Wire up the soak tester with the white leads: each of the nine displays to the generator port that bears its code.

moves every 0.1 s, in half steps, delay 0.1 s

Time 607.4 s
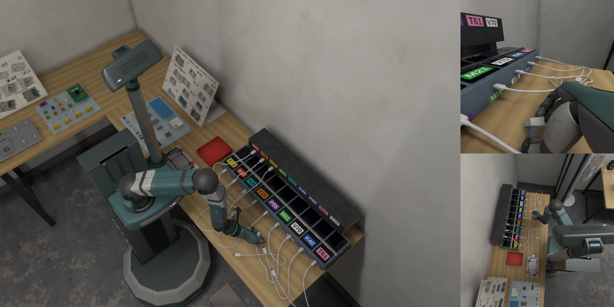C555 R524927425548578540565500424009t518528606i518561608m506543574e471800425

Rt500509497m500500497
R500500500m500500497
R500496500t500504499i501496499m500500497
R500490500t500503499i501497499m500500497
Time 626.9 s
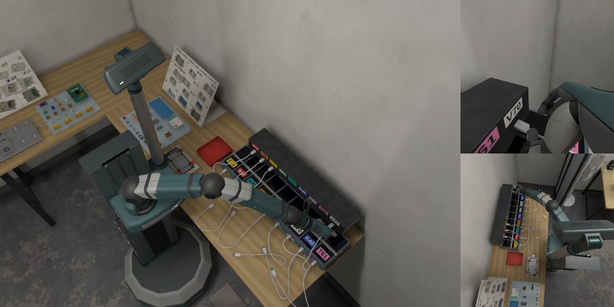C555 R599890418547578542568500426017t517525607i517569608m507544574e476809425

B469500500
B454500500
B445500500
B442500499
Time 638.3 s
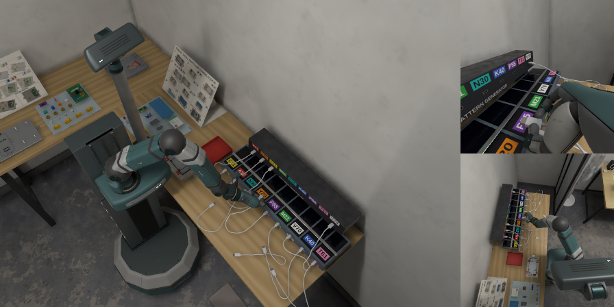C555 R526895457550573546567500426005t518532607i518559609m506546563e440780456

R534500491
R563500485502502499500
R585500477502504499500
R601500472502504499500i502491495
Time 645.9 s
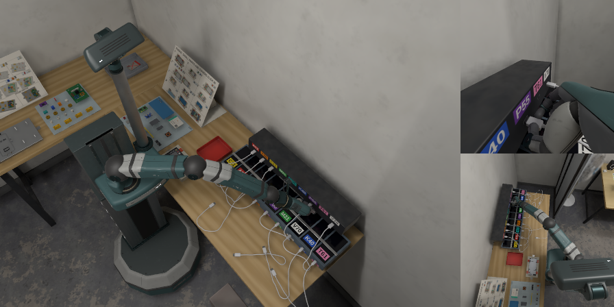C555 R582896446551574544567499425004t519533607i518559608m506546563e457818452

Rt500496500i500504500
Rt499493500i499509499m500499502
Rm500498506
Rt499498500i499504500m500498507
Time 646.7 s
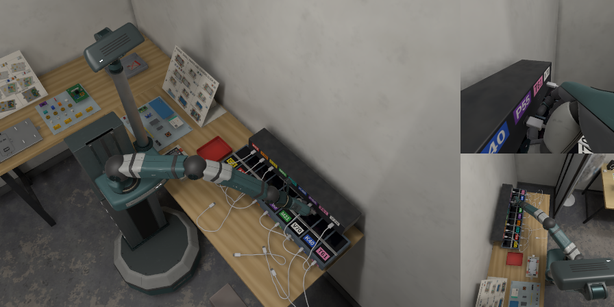C555 R582896446551574544567499425014t518526607i517567608m506543572e457818452

R489508493500502500500m500500501
R486506489
R488504489500502500500
R492506494
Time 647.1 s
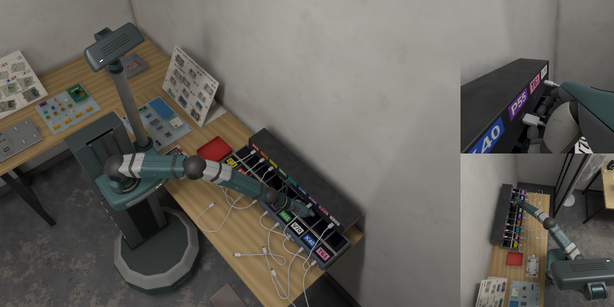C555 R581897445551574544566499425013t518527606i517567608m506543574e457817452

R496504498
hold
hold
hold
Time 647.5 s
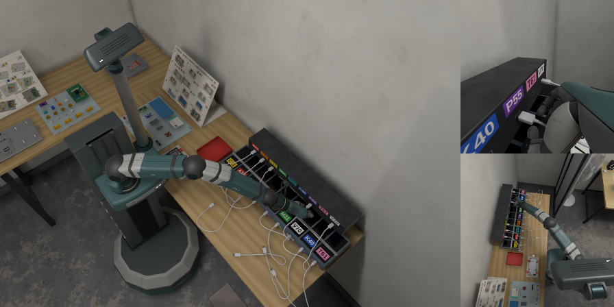C555 R580898444551574543566499425013t518527606i517567608m506543574e457817451

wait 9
R499496498t500502501i500497500
Rt500505501i501495500
R499496498i501495500
Ri501495500
Ri500495500
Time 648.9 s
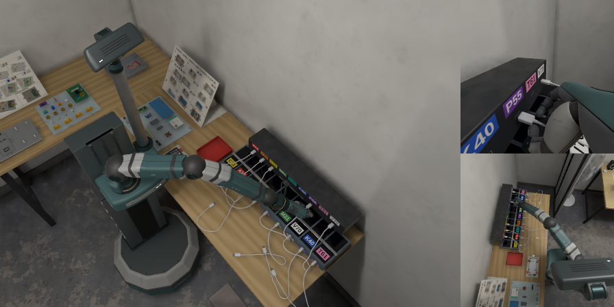C555 R579898444551574543566499425007t518531607i518563608m506543574e457816451

Rt500502499i500495500
Rt500502499i500495500
Ri500497500
Rt500506497i501493496m500500499
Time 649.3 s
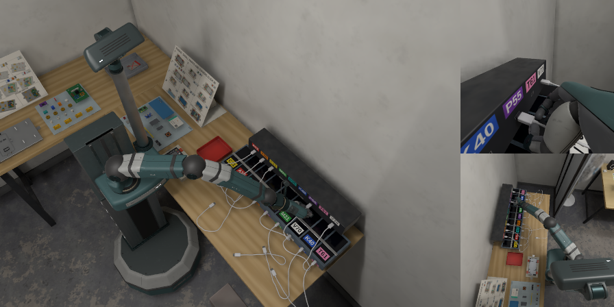C555 R579898444551574543566499425003t518533607i518558609m506543574e457816451

Rt502513493i503487491m500500497
Rt502518489i504483487
Rm500500497
Rt502520488i504481486m500500497
Rm500500497
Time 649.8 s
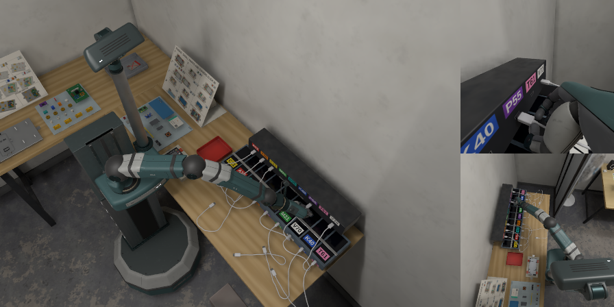C555 R579898444551574543566499425002t518533607i518558609m507543569e457816451

Rm500500497
hold
Rm500500497
hold
R503498500i504480486m500500497
R505498503
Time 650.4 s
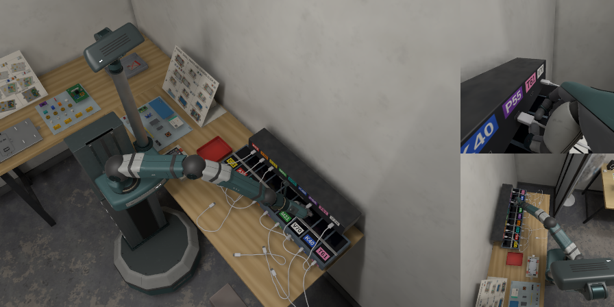C555 R579898444551574543566499424002t518533607i519558609m507543565e457816451

R508496506
R510496510m500501499
R512498511
R513500515500498500500
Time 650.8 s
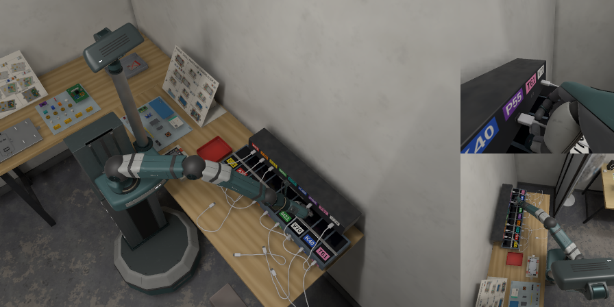C555 R580897444551574544566499424003t516533607i518558609m507544563e457816451

R513500515
hold
R509500511
hold
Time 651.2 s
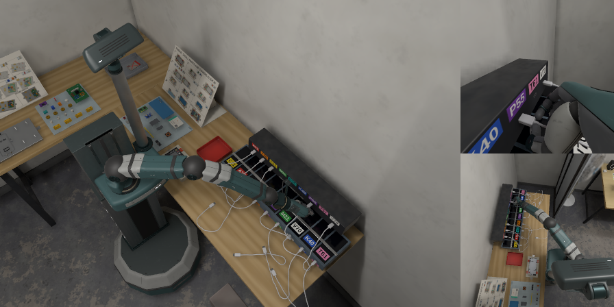C555 R581897445551574544566499425003t516533607i518558609m507544563e457817452

hold
R506502508t502510495i502489494
R504502505t501500500i500499500
R500502503t500497500i500502500
R497502500500500500500t501495501i500504499
R496502495t500493501i499507499m500499503
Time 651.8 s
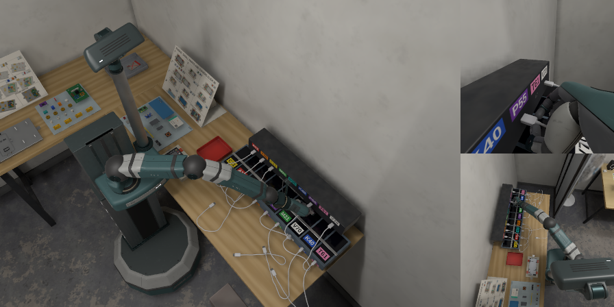C555 R581897446551574544566499425005t515532607i518561610m507544563e457817452

Rt501498500i499505499m500500506
R498502494i500503499m500500506
Rt502502499i500500499m500500506
R499500498500500500500i500499499m500500505
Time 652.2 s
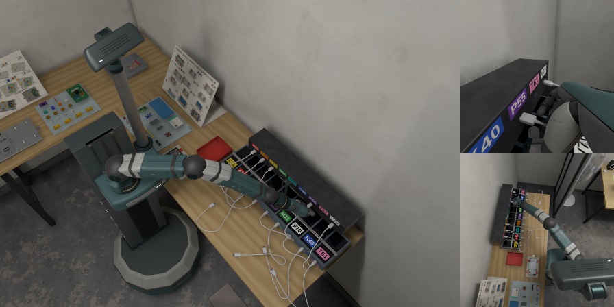C555 R581897445551574544566499425011t516529607i517566608m507544569e457817452

Rm500500504
R500498500t500495500i500504500
R498494501
R497488500
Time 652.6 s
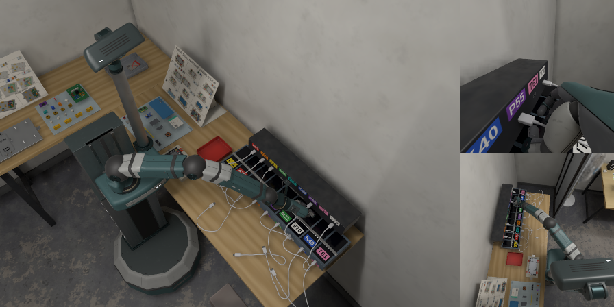C555 R581897445551574544566499425013t517527606i517567608m507544574e457817451

R492476494
R488468489500502500500
R487470490
R489478493
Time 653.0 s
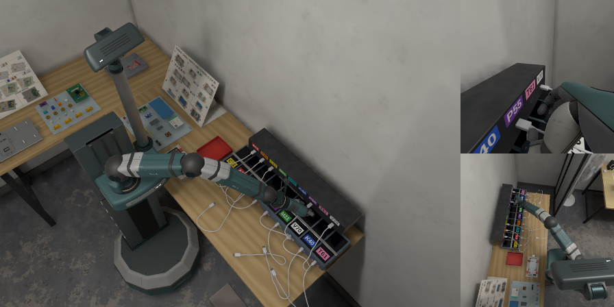C555 R579892443552574543565499424017t517524606i517570608m507544574e456812451

hold
R499496498
hold
hold
B504500500
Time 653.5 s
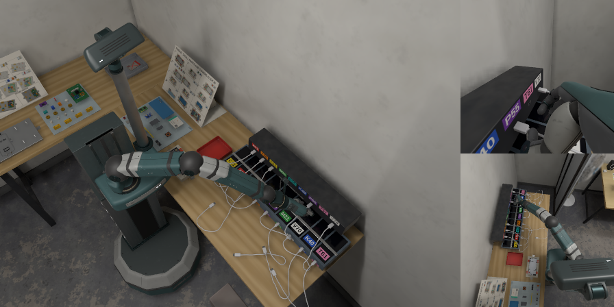C555 R578890443552574543565499424017t517524606i517570608m507544574e455809451

B516500501
B532500501
B546500501
B554500500
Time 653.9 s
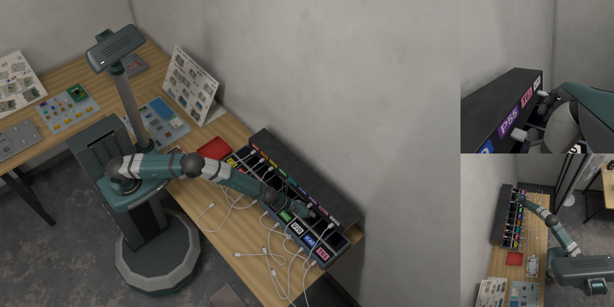C555 R581889439552574543565498424017t517524606i517570608m507544574e459809446

B556500501
B549500501
B537500501
R497498503500500500500 B521500500
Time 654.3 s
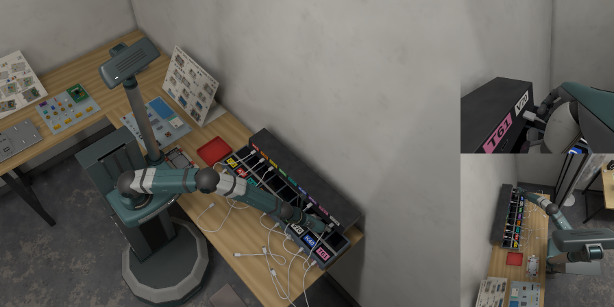C555 R596890422552574543565499424017t517524606i517570608m507544574e473809430

hold
hold
hold
hold
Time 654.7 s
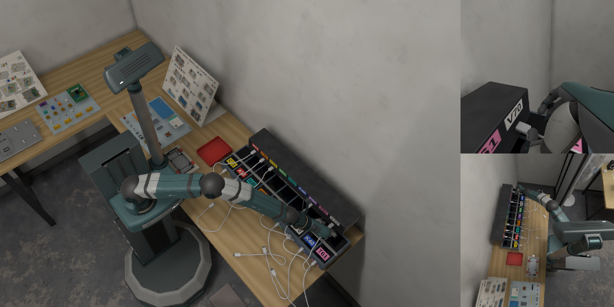C555 R599890418552574543565499424017t517524606i517570608m507544574e476809426

hold
R493500498495496504500
R483500495489492512500
R471502490481484521500
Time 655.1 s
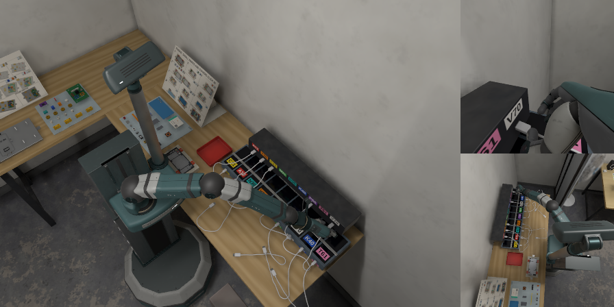C555 R599890418551575543566499425017t517524606i517570608m507544574e476809425

R460504486473476530500
R446508482466466538500
R435510478461456544500
R431512479462448549500
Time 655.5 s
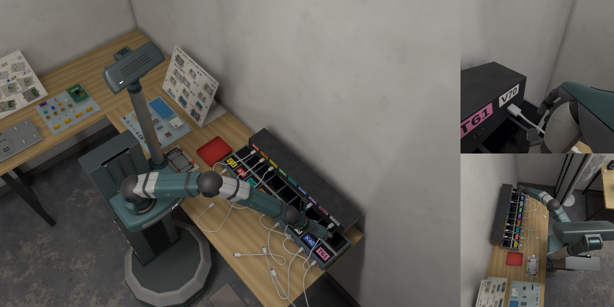C555 R590892415528590534577500437017t517524606i517570608m507544574e474804424

R431510479466444551500
R430510480472442551500
R430512480476438550500
R429514483482436548500
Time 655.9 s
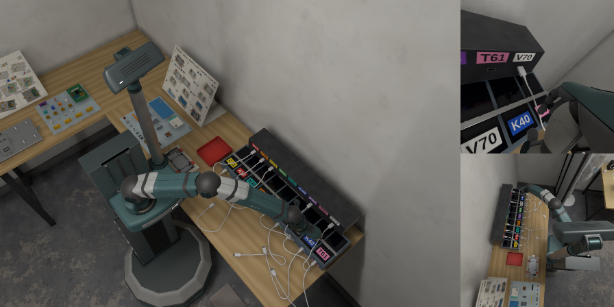C555 R574895410486598514593518468017t517524606i517570608m507544574e473803422

R430514485487434547500
R429514486492432548500
R429514489498430545500
R429514489503430544500
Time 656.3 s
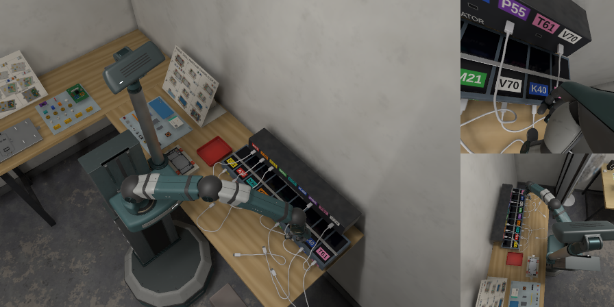C555 R558897405454588489588547509017t517524606i517570608m507544574e475808421

R428514491510430544500
R428514491514430543500
R427516493520430540500
R425516494524432539500
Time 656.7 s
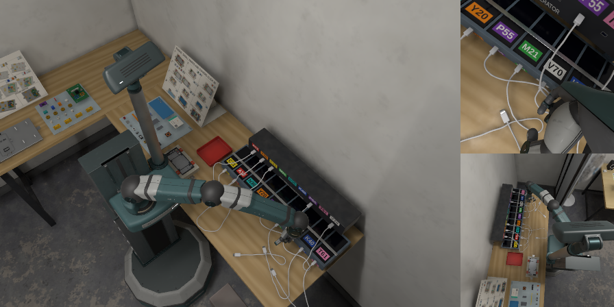C555 R543899402441574466556567549017t517524606i517570608m507544574e477815420

R427514495529434538500
R428514497534436539500
R426516498540438537500
R426520498543442534500
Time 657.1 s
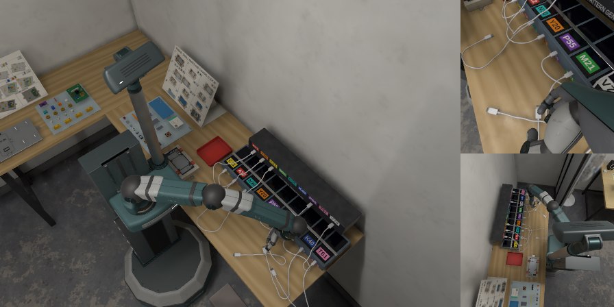C555 R528902400443567452507562578017t517524606i517570608m507544574e477820419

R429526499547446532500
R433538498548454530500
R438550497547460529500
R448554496542470523500
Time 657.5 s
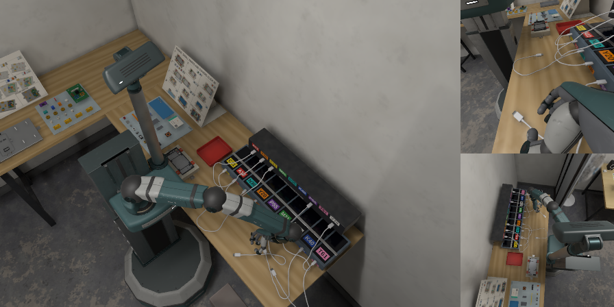C555 R514907400447570453463531588017t517524606i517570608m507544574e478824418

R461552496534478516500
R472540497523486512500
R483528498514492507500
R492512499507496502500
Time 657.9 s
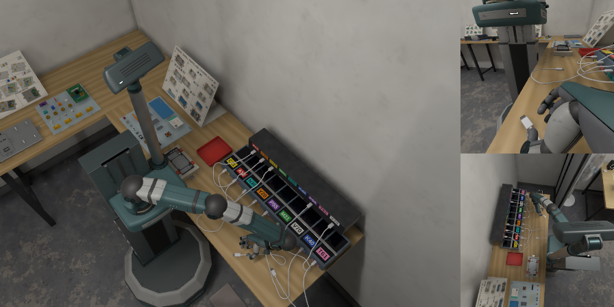C555 R505918399445574461445503584017t517524606i517570608m507544574e478835416

R496504501
hold
hold
hold
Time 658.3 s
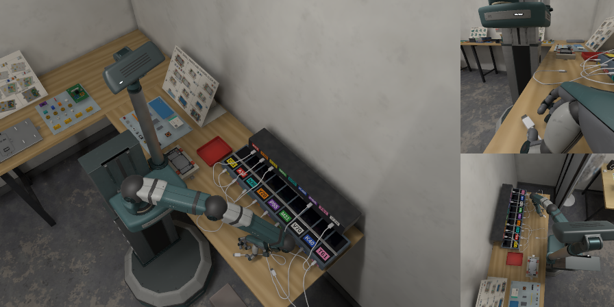C555 R504919399445574463444500583017t517524606i517570608m507544574e478836415

R493502498498502501500
R485506497
R476510496498504504500
R469514497498506504500
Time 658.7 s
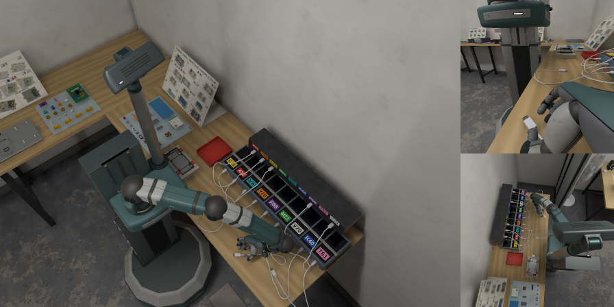C555 R502920399444574463445500583017t517524606i517570608m507544574e478835415

R471520496498506504500
R481522495
R490524498
R497520500
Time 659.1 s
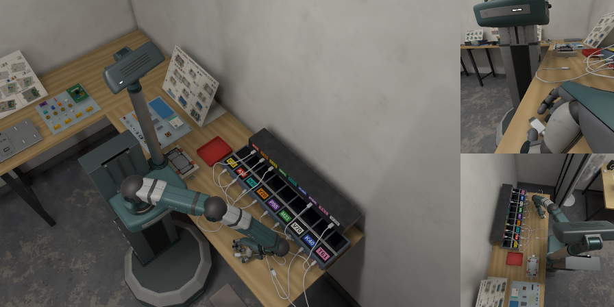C555 R497924398441572464447500585017t517524606i517570608m507544574e477835414

R500514500
R500508500
R500504500
Rm499500501
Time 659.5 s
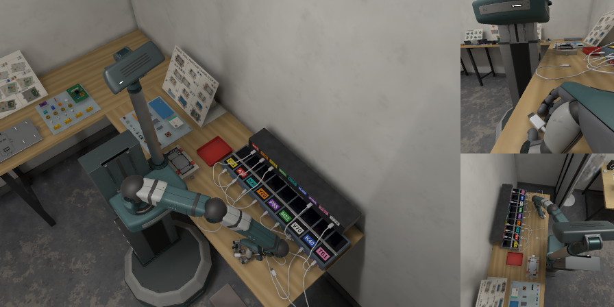C555 R497927398441572464447500585017t517524606i517570608m507544574e477838413

hold
Ri499500500
Rt500505500i500495500
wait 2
Ri501495500
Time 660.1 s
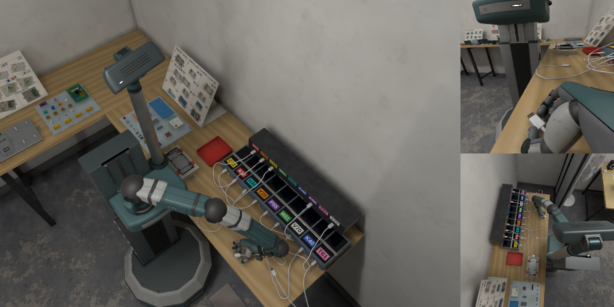C555 R497927398441572464447500585012t518528606i517566608m506544574e477838414

hold
Rt499497500i499500500
Rt500502499i500497499m501500499
Rt500505498i501494498m501500497
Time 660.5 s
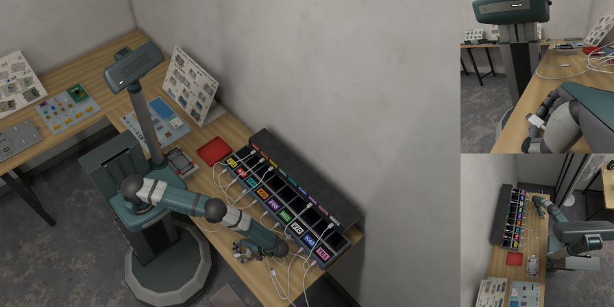C555 R497927398441572464447500585010t518528606i518563607m506544574e477838413

Rt500509497i501492497
R500498500t500504498i501496498m500500497
R500494500t500502500i500498500m500500497
R500486500m500500497
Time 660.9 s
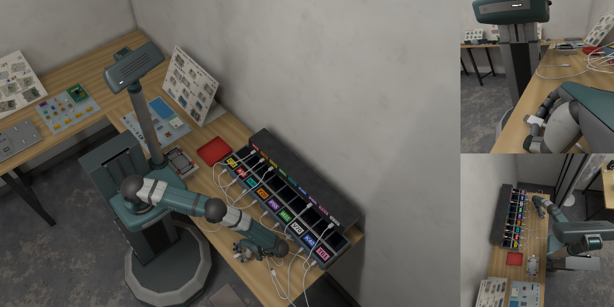C555 R497927398441572464447500585005t518532605i518560607m507544570e477837413

R500480500t500502500i500497499m500500497
R500480500t501503499i501496498m500500497
R500486500
R500492500t500503499i501495498m500500497
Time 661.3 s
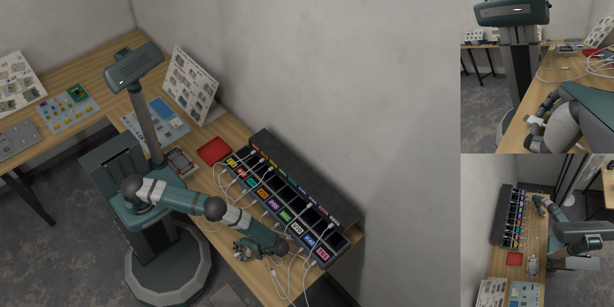C555 R497923398441572464447500585004t518533606i518560608m507544567e477834413

hold
hold
R502496499493504498500m500501499
R506492498486510496500t501506498i501493497m500501499
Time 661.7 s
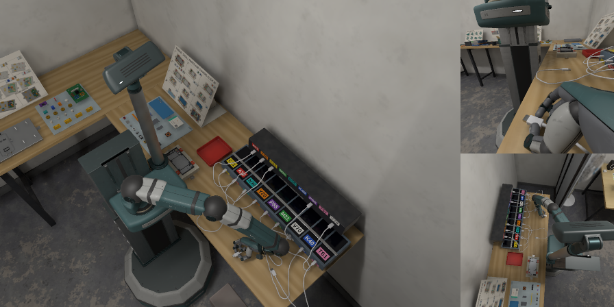C555 R497923398441572464448500585004t518533606i518560608m507544565e477833414

R510486497474518490500m500501499
R517480496465526485500t501507497i502492496m500500499
R522472495455536480500t501508497i502491496
R526468494449544475500t501507497i501492496m500500499
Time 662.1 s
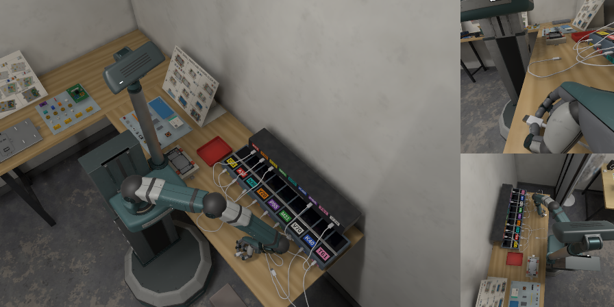C555 R500919398441568457461522589004t518533606i519560608m507545564e477827414

R528466493449552472500t501508497i501491496
R528466493450556471500t501509496i501490495
R526468491455560470500t501511495i502489494
R526470491459562469500t502513493i503487492
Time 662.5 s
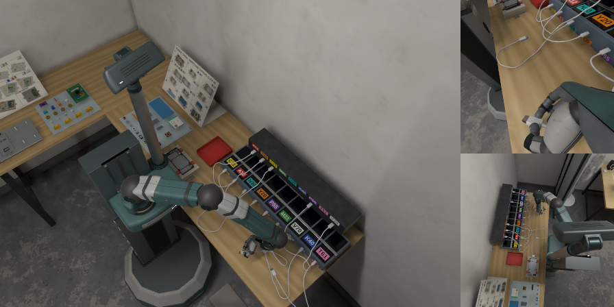C555 R506913397437564456502558581004t518533606i518560609m507545563e474811414

R525474493463564468500t502514492i503486491
R525478495467566465500t502515492i502485490
R523484497471568464500i499485490
R523486497477568465500
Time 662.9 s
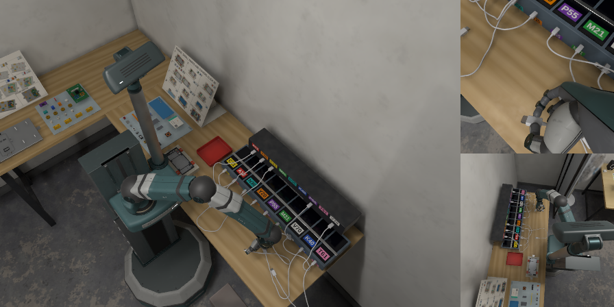C555 R511908397435569469550570552003t517534606i521559609m507545563e469796414

R522488498481568464500
R522488498486570460500
R520486499490570459500
R521486501494570458500
